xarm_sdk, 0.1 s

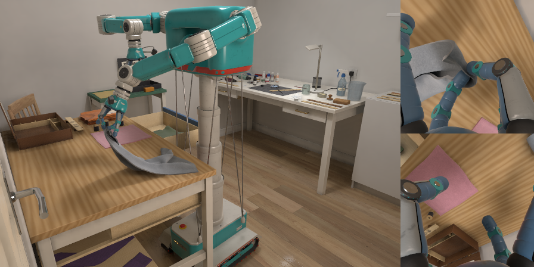R 349 -114 1151, 1 0 -100, 100 -1 1, 60, tips 0 -37 123, 96 0 109, 0 37 123, -96 0 108. L 624 96 1014, 52 -8 -85, 85 -1 52, 0, tips 0 8 120, 75 0 121, 0 -5 118, -76 0 122. Base. Camera 1067 1123 1383, -62 -70 -35, -74 67 -2
right.set_servo_cartesian([348.6, -113.6, 1150.7, 179.7, 0.0, 89.4])
right.set_gripper_position(406)
right.move_thumb(0.0, -36.7, 123.2)
right.move_index(95.8, 0.0, 108.9)
right.move_middle(0.0, 37.0, 122.8)
right.move_ring(-96.3, 0.0, 108.3)
left.set_servo_cartesian([623.6, 95.8, 1014.0, 148.4, 3.7, 87.4])
left.set_gripper_position(2)
left.move_thumb(0.0, 8.2, 120.0)
left.move_index(75.0, 0.0, 121.5)
left.move_middle(0.0, -5.5, 118.1)
left.move_ring(-75.7, 0.0, 121.9)
base.move(0.0, 0.0, 0.0)

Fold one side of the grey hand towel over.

right.set_servo_cartesian([347.7, -113.5, 1145.4, 179.7, 0.0, 89.4])
right.set_gripper_position(408)
right.move_thumb(0.0, -37.1, 123.3)
right.move_index(96.1, 0.0, 108.6)
right.move_middle(0.0, 37.1, 122.8)
right.move_ring(-96.2, 0.0, 108.4)
left.set_servo_cartesian([623.6, 94.9, 1009.4, 148.3, 3.7, 87.4])
left.set_gripper_position(0)
left.move_thumb(0.0, -8.8, 107.6)
left.move_index(76.0, 0.0, 121.2)
left.move_middle(0.0, 16.9, 99.4)
left.move_ring(-75.5, 0.0, 122.0)
